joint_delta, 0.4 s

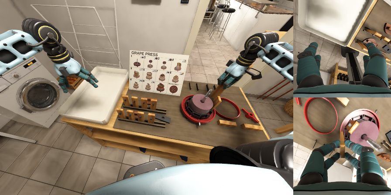R joints 98 90 -90 91 -90 97 80, 403 -537 1078, 0 0 -100, -19 98 0, 6, tips 19 -11 131, 19 12 131, -19 11 131, -19 -12 130. L joints 102 40 -90 84 -82 98 -46, 529 201 1129, 0 0 -100, 0 -100 0, 112, tips 19 66 131, 19 -66 131, -19 -66 131, -19 66 131. Torso joints 768. Base. Camera 127 -20 1461, 60 -15 -79, -25 -97 0

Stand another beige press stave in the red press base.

R465510478542513445517494t500512495i500481490m500482491r500517492 B500500500
